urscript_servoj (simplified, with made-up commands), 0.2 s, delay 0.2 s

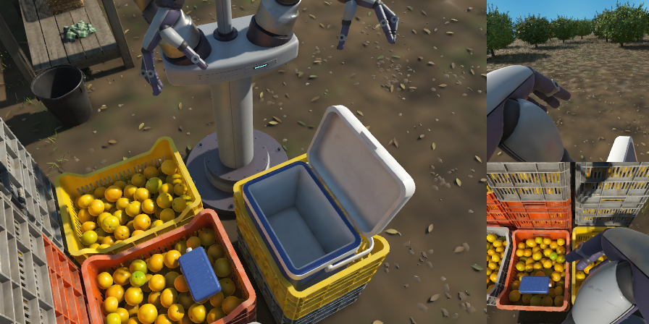R joints -17 5 105 133 -66 -36, 438 -222 1056, 52 30 -80, -11 -91 -41, 106, tips 16 -12 136, 28 115 137, 5 116 138, -18 116 134. L joints -23 -2 140 72 -56 -22, 419 270 1022, 64 -10 -76, -51 -79 -33, 106, tips 17 12 136, 28 -115 137, 6 -116 138, -18 -116 134. Camera 1134 -257 1626, -58 15 -80, 29 96 -3
right: servoj([-0.2894, 0.0889, 1.8399, 2.3191, -1.1467, -0.6366])
right: rq_move(0)
right: set_thumb([0.016, -0.012, 0.136])
right: set_index([0.028, 0.115, 0.137])
right: set_middle([0.005, 0.116, 0.138])
right: set_ring([-0.018, 0.116, 0.134])
left: servoj([-0.3951, -0.0270, 2.4396, 1.2601, -0.9779, -0.3801])
left: rq_move(0)
left: set_thumb([0.017, 0.012, 0.136])
left: set_index([0.028, -0.115, 0.137])
left: set_middle([0.006, -0.116, 0.138])
left: set_ring([-0.018, -0.116, 0.134])

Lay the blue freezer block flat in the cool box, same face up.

right: servoj([-0.2645, 0.2941, 1.8678, 2.1095, -1.1299, -0.4352])
